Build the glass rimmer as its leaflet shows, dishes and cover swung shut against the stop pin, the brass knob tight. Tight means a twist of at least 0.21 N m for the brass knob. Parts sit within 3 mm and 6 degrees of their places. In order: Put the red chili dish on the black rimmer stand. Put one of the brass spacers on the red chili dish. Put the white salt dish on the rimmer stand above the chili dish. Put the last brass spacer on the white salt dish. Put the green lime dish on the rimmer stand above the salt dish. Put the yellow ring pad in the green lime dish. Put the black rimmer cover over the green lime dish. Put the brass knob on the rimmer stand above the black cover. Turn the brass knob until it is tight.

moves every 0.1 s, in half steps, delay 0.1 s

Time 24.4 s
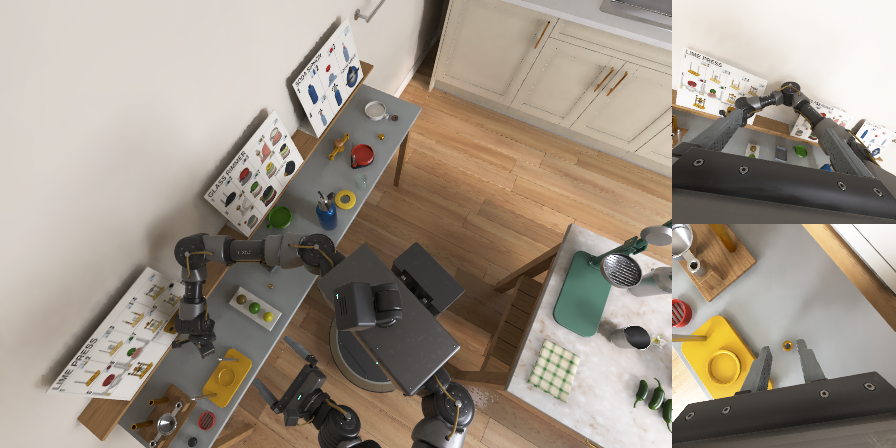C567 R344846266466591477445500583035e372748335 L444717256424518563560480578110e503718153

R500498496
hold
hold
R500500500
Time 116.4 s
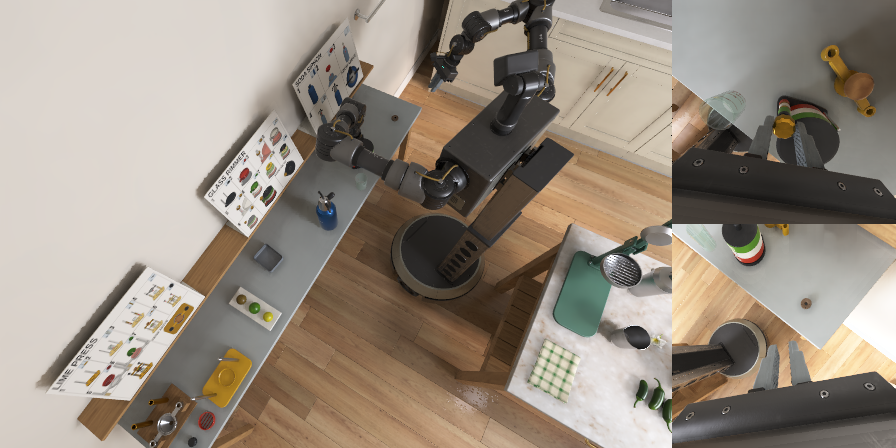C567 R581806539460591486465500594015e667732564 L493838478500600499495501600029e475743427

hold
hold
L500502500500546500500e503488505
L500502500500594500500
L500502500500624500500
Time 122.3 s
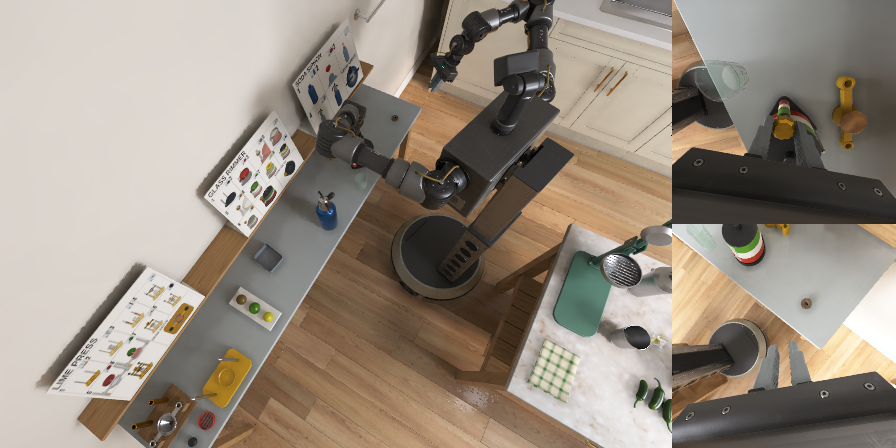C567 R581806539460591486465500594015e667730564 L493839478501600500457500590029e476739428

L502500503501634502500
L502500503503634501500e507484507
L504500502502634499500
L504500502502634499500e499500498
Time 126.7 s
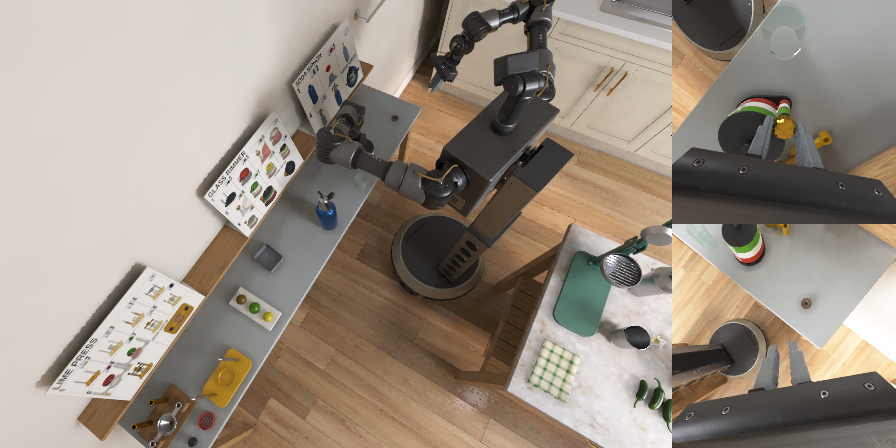C567 R581806539460591486465500594015e667732564 L493840478501600501400501494029e474745426

L502500499500500500500
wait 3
L500500500500550500500
L500500500500600500500
L500500500500632500500e507470512
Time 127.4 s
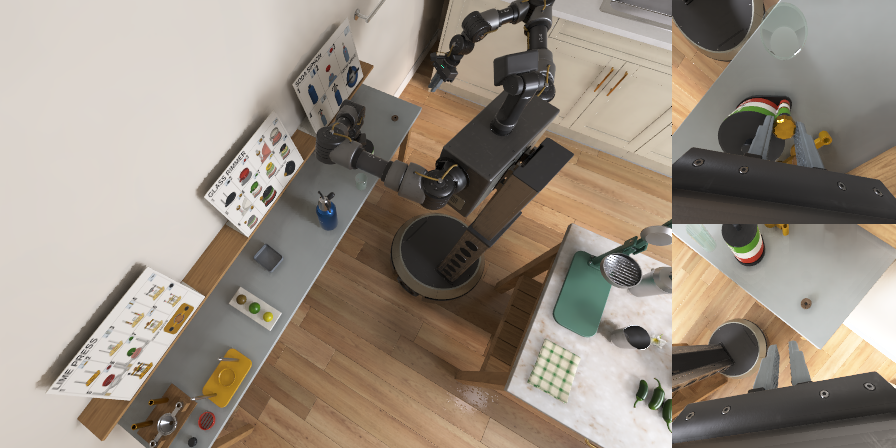C567 R581806539460591486465500594015e667732564 L493840478501600500400501502029e474745426

L500500500500632500500
L500500500500634500500
L498500501500634500500
L498500501500636500500e511470514
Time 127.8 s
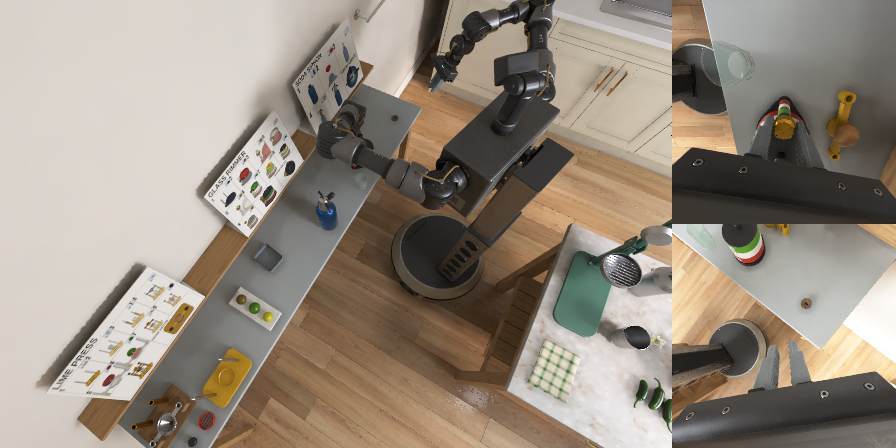C567 R581806539460591486465500594015e667732564 L493840478501600500437501578029e476740428

L498500501500636500500
L498500501500636500500
L498500501500634500500e508484509
L499500503500636500500
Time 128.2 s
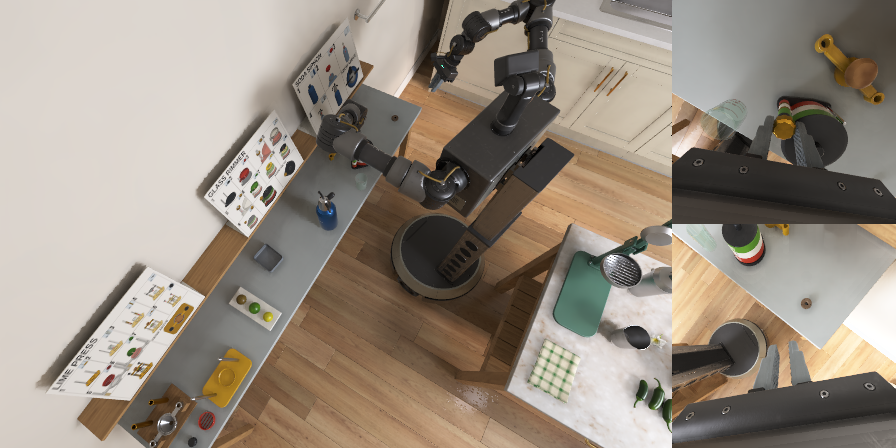C567 R581806539460591486465500594015e667732564 L493840478501600499522501598029e478735430

L499500503500634500500e501500502
L499500503500634500500
L499500503502634499500e498504497
Re500494500 L499500503502636499500
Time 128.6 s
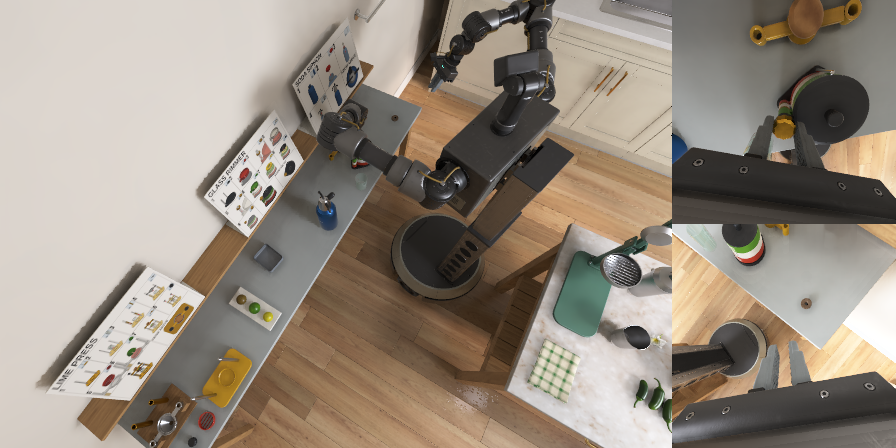C567 R581806539460591486465500594015e667732564 L493840478500600499590501544029e479734431

L502500503502636499500e494508494
L502500503502636499500
L502500503502636499500e497508495
L502500503502634499500
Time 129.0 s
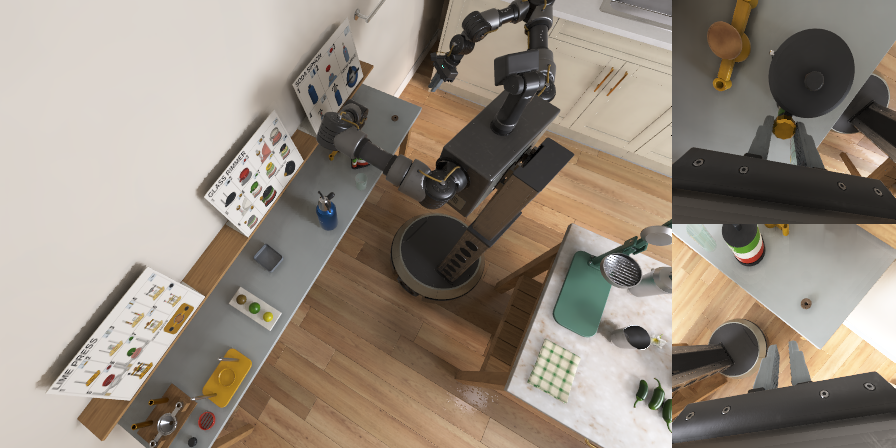C567 R581806539460591486465500594015e667731564 L493840478499600500590501457029e478734431

L503500501500634500500e497504495
L503500501500634500500
L503500501500626500515
L503500501499586498512
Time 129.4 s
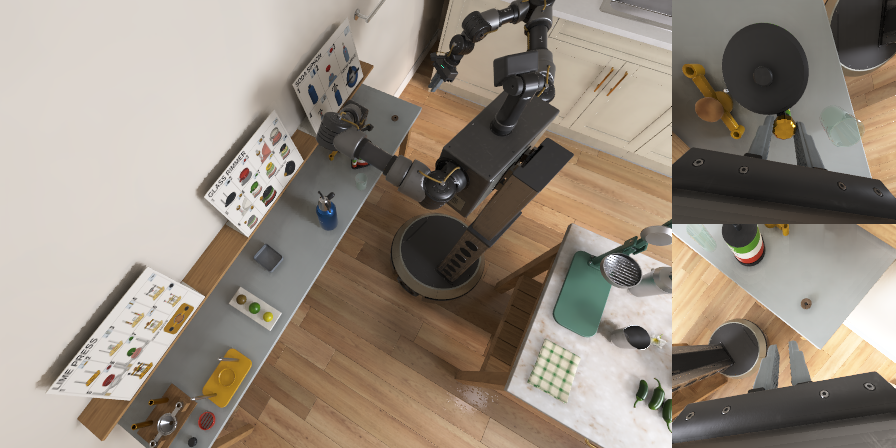C567 R581806539460591486465500594015e667731564 L493840478499600500524501403029e478733431

L503498501500540500500
L500498500
L500500500500492500500
L500500500500450500500
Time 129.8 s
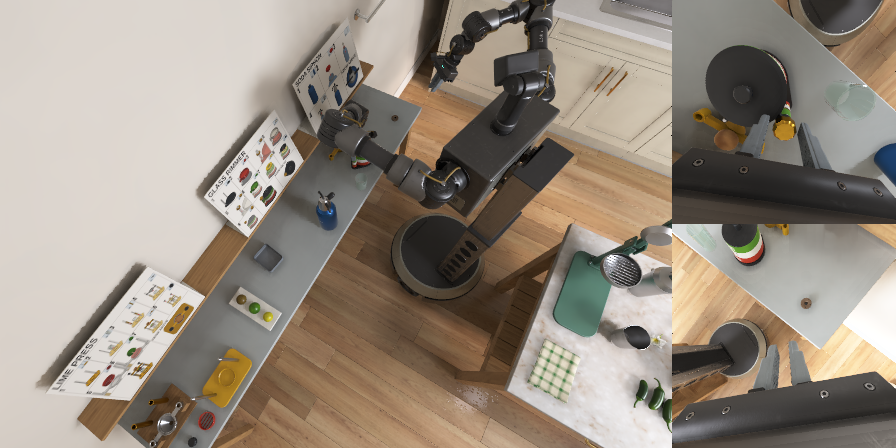C567 R581806539460591486465500594015e667731564 L493840478499600501485501401041e479731432

L500500500500404500500
L500500500500374500500
L498500501500364500500
L497500499500364500500
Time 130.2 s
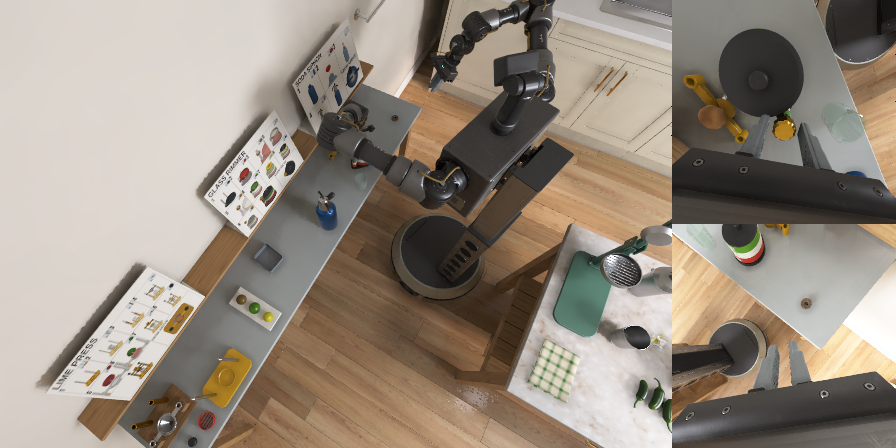C567 R581806539460591486465500594015e667731564 L493840478499600500536500407041e478735431

L499500498500364500500
L500500500500364500500
L500502500500366500500
L500500500500364500500
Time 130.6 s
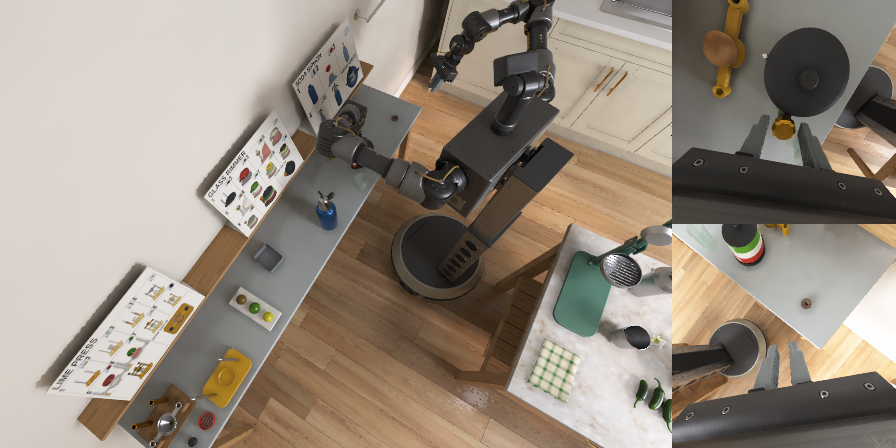C567 R581806539460591486465500594015e667731564 L493840478500600500595500470041e476741428

Re500498500 L500500500500366500500e497522495
L500500500500366500500
L499500498498366501500e498502501
L499500498498364501500
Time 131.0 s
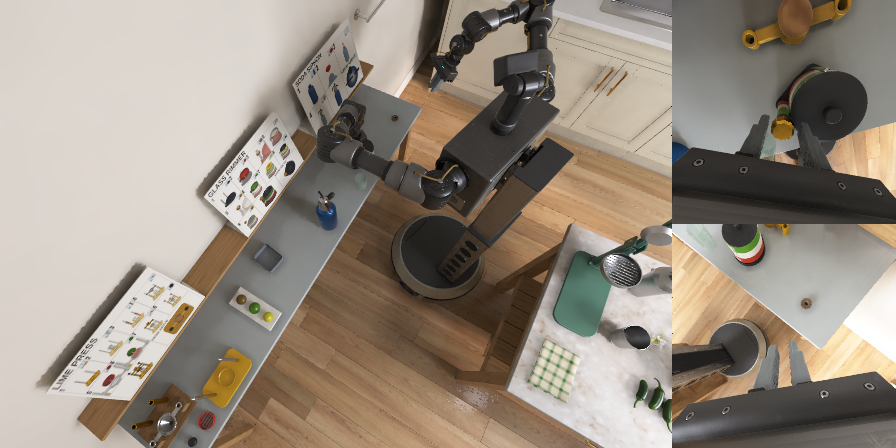C567 R581806539460591486465500594015e667731564 L493840478500600500583500555041e475746427

L500500500498364501500e500492504
L500502500500366500500
L499500498500366500500e498494497
L499500498500366500500e498498497
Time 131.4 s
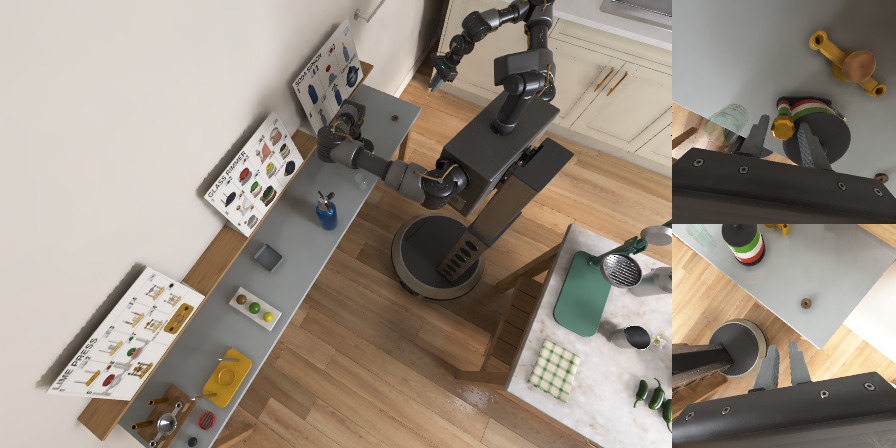C567 R581806539460591486465500594015e667731564 L493840478500600499509501600041e475746427

L499498498500366500500
Re500498500 L502498499500366500500e499500498
L502500499500364500500
Re500502500 L500500500500366500500e500496500
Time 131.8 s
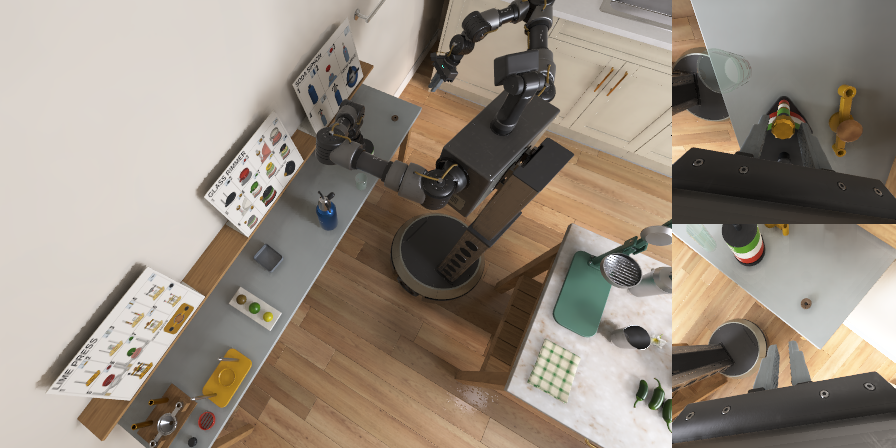C567 R581806539460591486465500594015e667731564 L493840478501600500428501569041e474747426

Re500500500 L502500499500372500460e500498500
L500500500500414500500
L502500499500462500500
hold
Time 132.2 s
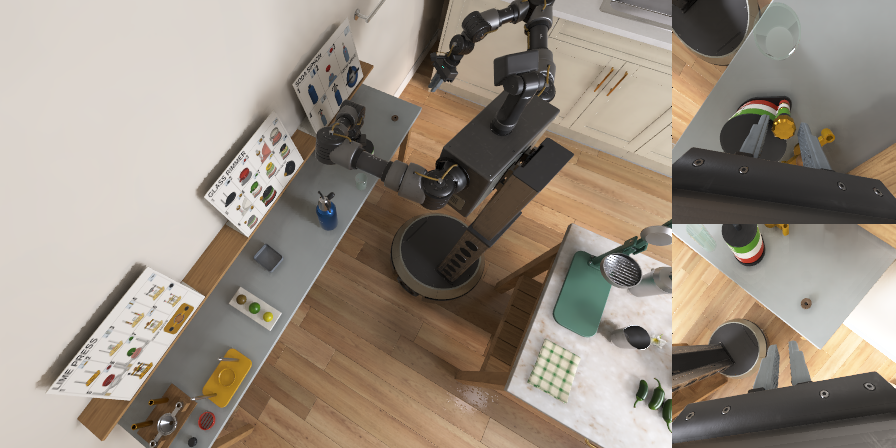C567 R581806539460591486465500594015e667731564 L493840478500600501400500498036e474746426

hold
hold
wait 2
L500500500499546498500
L500500500499594498500e502480506
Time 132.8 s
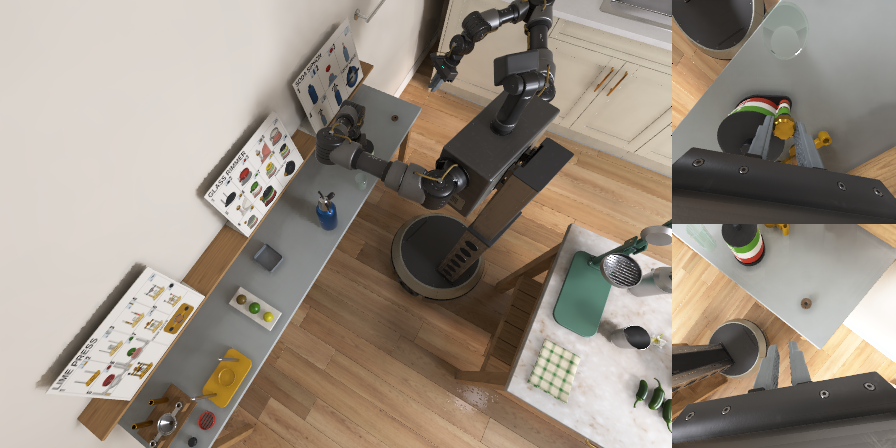C567 R581806539460591486465500594015e667731564 L493840478500600501400500494029e474746426

L500500500500624500500
L500500500500626500500
L500500500500628500500e506472510
L498500501502628499500
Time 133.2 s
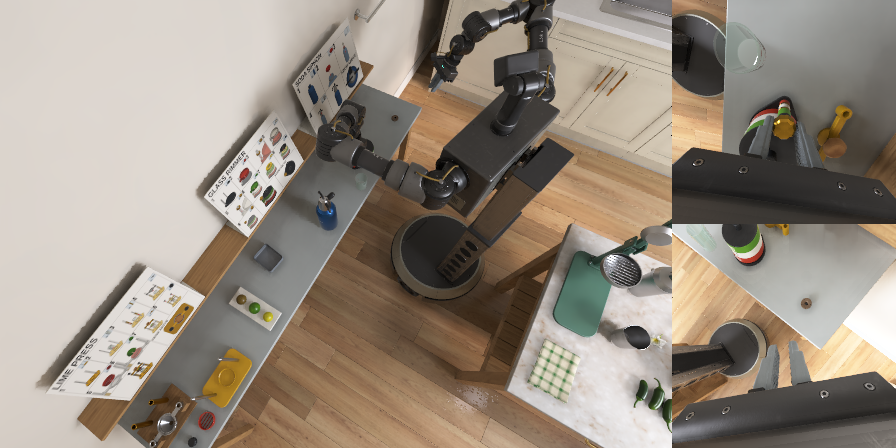C567 R581806539460591486465500594015e667731564 L493840478501600500419501559029e475743427

L498500501502628499500
L498500501500626500500e510472512
L498500501500628500500
L498500501500626500500
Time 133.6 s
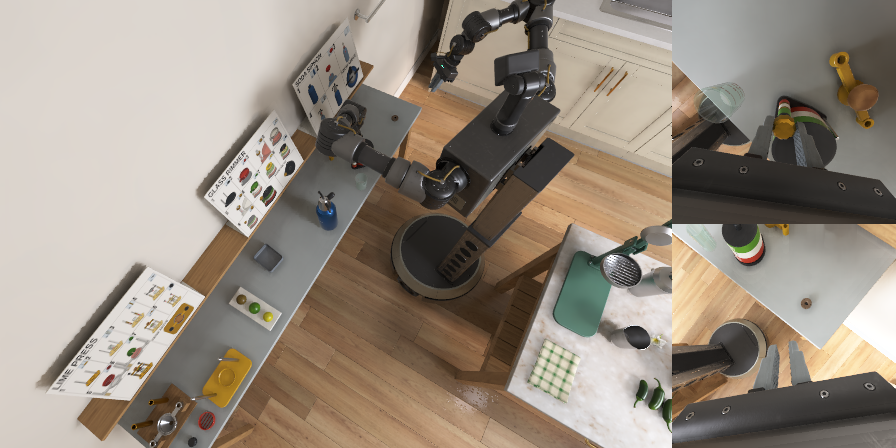C567 R581806539460591486465500594015e667731564 L493840478501600499491501600029e477738429

L499500503502628499500e508486509
L499500503502628499500
L499500503502628499500e501500502
L499500503502628499500
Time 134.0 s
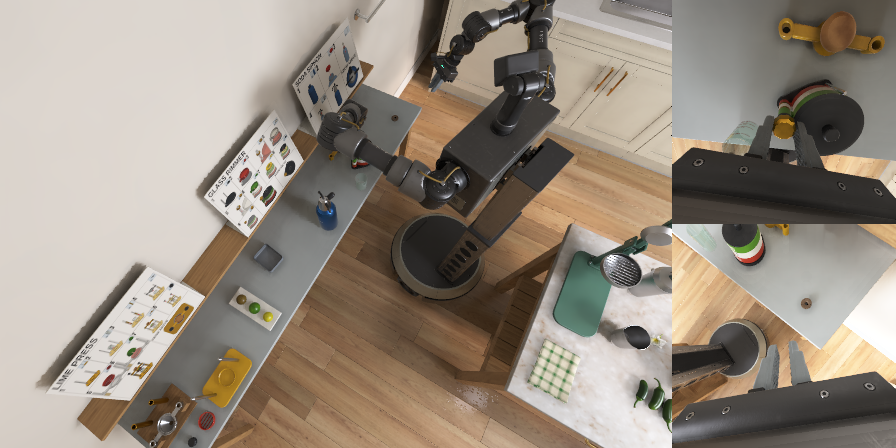C567 R581806539460591486465500594015e667731564 L493840478501600498568501573029e479734431

L499500503502626499500e494510494
L500500504502626499500
L502500503502626499500e498502497
L502500503501628497500
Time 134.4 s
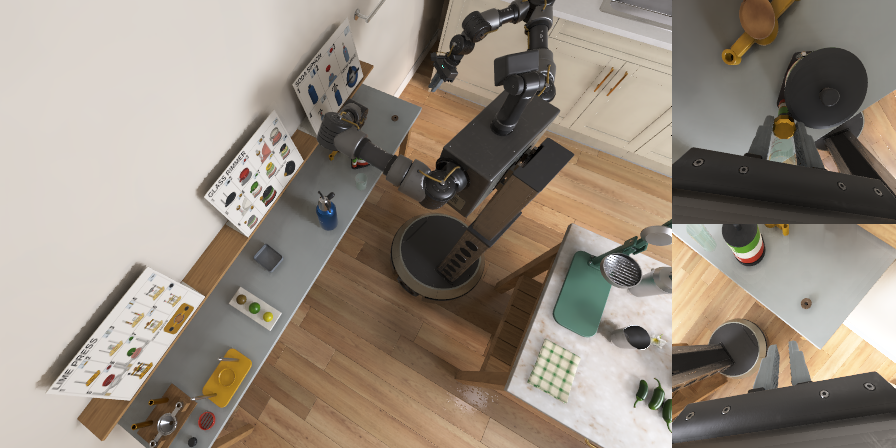C567 R581806539460591486465500594015e667731564 L493840478499600498600501499029e479734432

L502500503501628497500e497502495
L502500503501628497500
L504500502501628497500e493510493
L503500501501620497515
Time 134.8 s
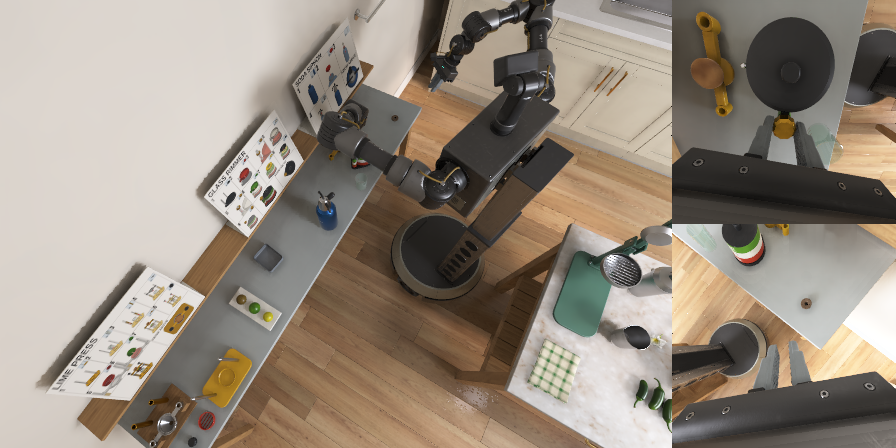C567 R581806539460591486465500594015e667731564 L493840478499600499565500424029e479734432

L503500501501582497512
hold
hold
L500500500500492500500
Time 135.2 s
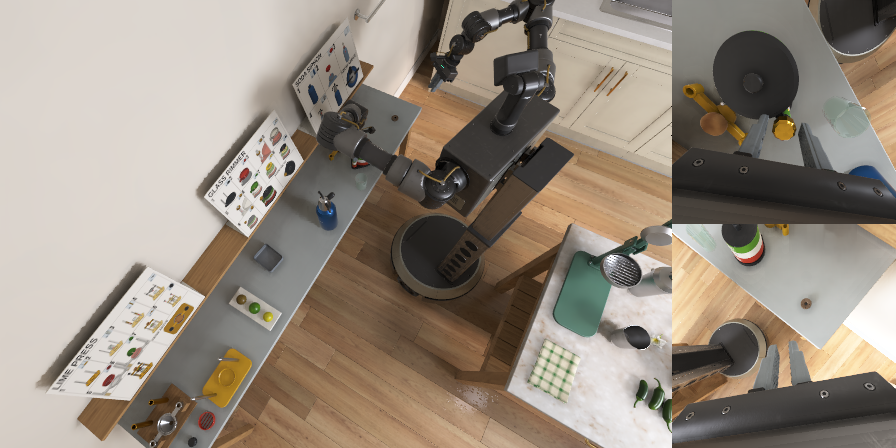C567 R581806539460591486465500594015e667731564 L493840478500600500514500401041e478734431

L500500500500454500500
L500500500500412500500
L500500500500382500500
L500500500498376501500
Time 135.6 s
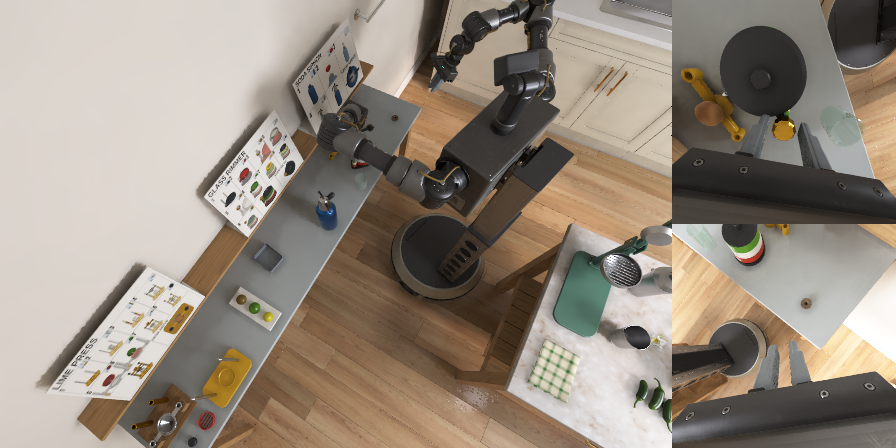C567 R581806539460591486465500594015e667731564 L493840478500600500540500408041e478735431

L500500500498376501500
L500500500500376500500
L500500500500376500500
L500500500500376500500
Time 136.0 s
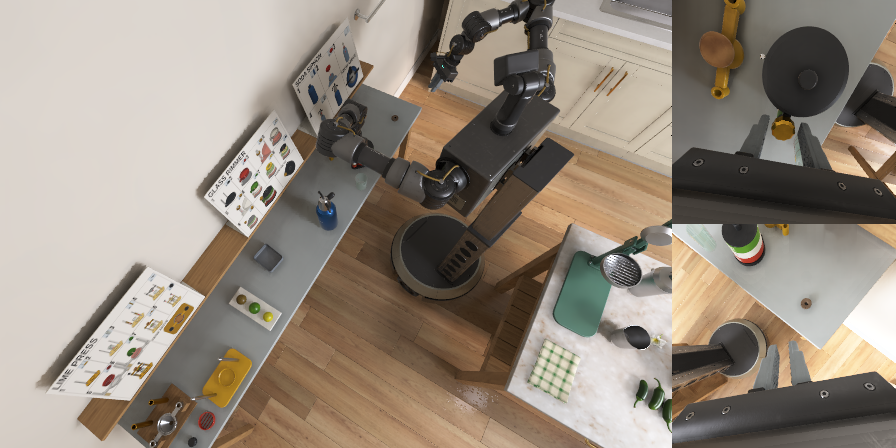C567 R581806539460591486465500594015e667731564 L493840478500600499595500467041e476741429

L500500500498376501500
L499500498498374501500e494520494
Re500500500 L500500500498376501500e499506498
Re500502500 L500500500500382500460e500498500
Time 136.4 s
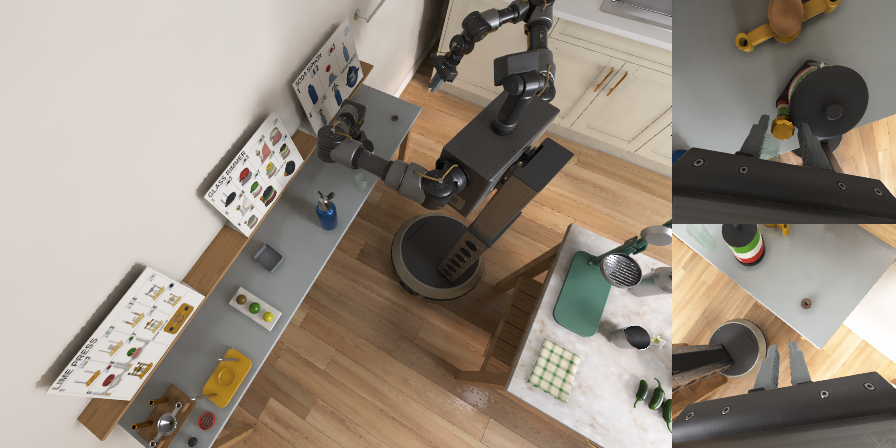C567 R581806539460591486465500594015e667731564 L493840478501600499588500547041e475746427

L500500500500422500500
L499500498500464500500
L501500502
hold
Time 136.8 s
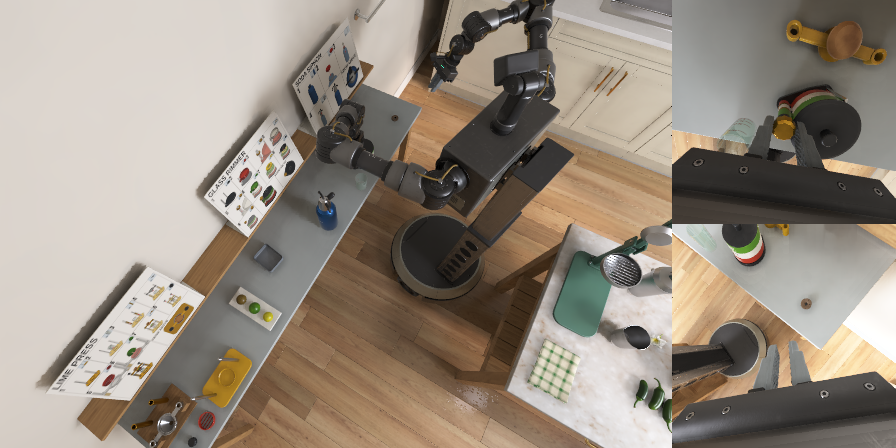C567 R581806539460591486465500594015e667731564 L493840478501600499550500586029e475746427

hold
L501500502500540500500
L501500502500578500500
L501500502500602500500
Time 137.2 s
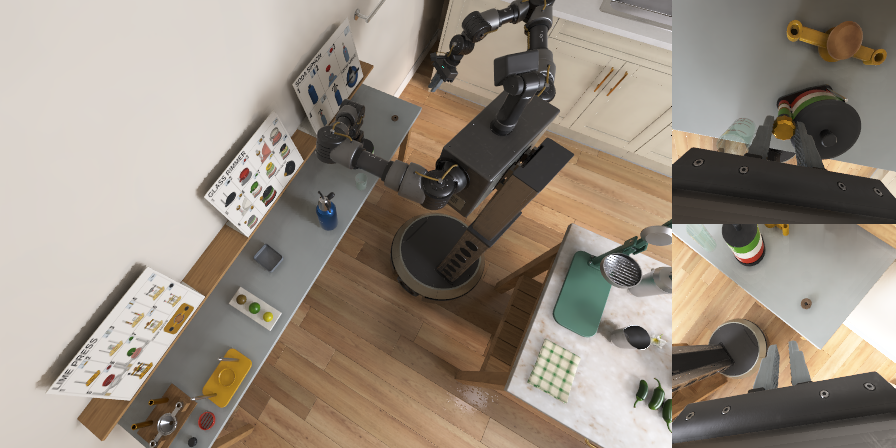C567 R581806539460591486465500594015e667731564 L493840478501600499556500583029e475745427

L501500502500606500500
L499500503500608500500e507472512
L499500503500602500500
L499500503500568500500
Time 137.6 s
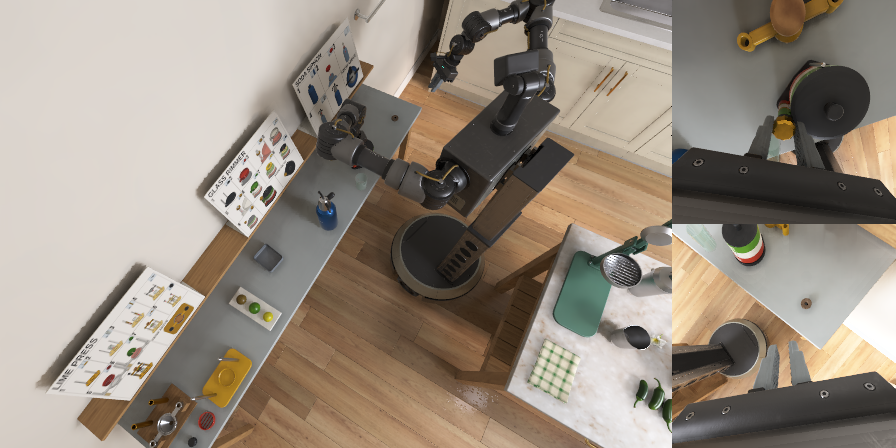C567 R581806539460591486465500594015e667731564 L493840478500600498596500530029e476742429

L499500503500530500500
hold
hold
L499500503501522502500
